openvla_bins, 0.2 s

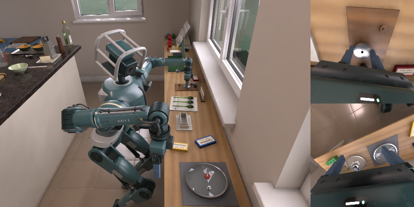R 19 207 753, 4 84 54, 22 -53 82, 110. L 266 -150 1749, 3 84 54, 22 -53 82, 48. Base. Camera 859, -4 -84 -54

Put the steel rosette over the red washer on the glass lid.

128 128 128 128 128 128 255 127 111 116 128 128 128 81 128 128 128
